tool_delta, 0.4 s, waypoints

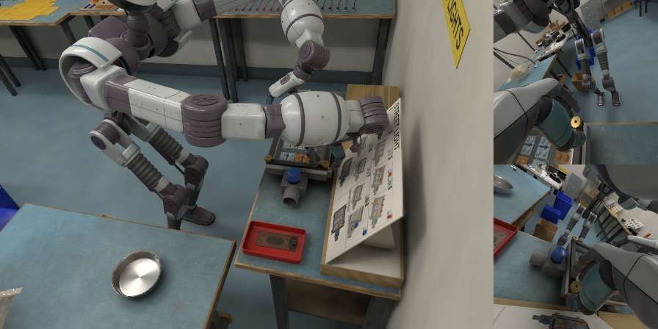R 156 851 815, 1 100 2, -83 0 55, 41, tips 21 27 153, 34 87 154, 9 91 153. L 39 852 1112, 1 100 2, 98 -1 18, 43, tips 21 -25 153, 33 -89 154, 9 -87 154. Base. Camera 1769, -8 71 70, 99 12 0

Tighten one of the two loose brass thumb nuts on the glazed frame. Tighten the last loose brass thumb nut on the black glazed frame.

R500499500500502418499t501500501i500501500m500499501 L500500500502499403497t500497500i500501500m500499500 B500500500
